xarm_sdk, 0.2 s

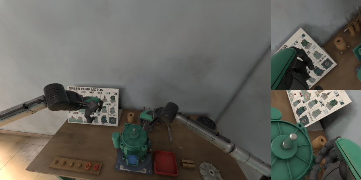R 437 -6 210, 0 -1 -100, 71 71 -1, 6, tips 19 32 105, 18 62 108, 7 45 71, -10 41 63, -21 40 57. L 400 231 318, 1 -1 -100, -99 15 -1, 21, tips 17 -22 106, 17 -72 107, 7 -43 74, -10 -40 66, -21 -39 60. Base. Camera 97 10 692, 82 9 -57, 11 -99 0
right.set_servo_cartesian([437.1, -6.5, 210.1, -179.6, 0.2, 135.0])
right.set_gripper_position(52)
right.move_thumb(19.3, 32.3, 105.5)
right.move_index(18.3, 61.6, 108.1)
right.move_middle(6.8, 44.6, 70.5)
right.move_ring(-9.7, 41.3, 62.6)
right.move_little(-21.1, 40.3, 56.6)
left.set_servo_cartesian([400.4, 231.0, 317.7, -179.6, -0.3, -98.6])
left.set_gripper_position(183)
left.move_thumb(16.5, -21.6, 106.1)
left.move_index(16.7, -71.6, 107.3)
left.move_middle(6.7, -43.1, 73.7)
left.move_ring(-9.9, -40.3, 66.2)
left.move_little(-21.4, -39.4, 59.6)
base.move(0.0, 0.0, 0.0)

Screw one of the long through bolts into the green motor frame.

right.set_servo_cartesian([437.7, -6.7, 210.2, -179.6, 0.2, 135.0])
right.set_gripper_position(29)
right.move_thumb(9.6, 33.9, 106.0)
right.move_index(27.2, 58.5, 108.1)
right.move_middle(6.8, 44.6, 70.6)
right.move_ring(-9.7, 41.2, 61.9)
right.move_little(-20.9, 40.3, 56.7)
left.set_servo_cartesian([400.6, 231.1, 317.6, -179.6, -0.3, -98.6])
left.set_gripper_position(189)
left.move_middle(6.7, -43.9, 73.2)
left.move_ring(-9.9, -40.0, 65.5)
left.move_little(-20.9, -39.5, 59.0)
base.move(0.1, 0.0, 0.0)
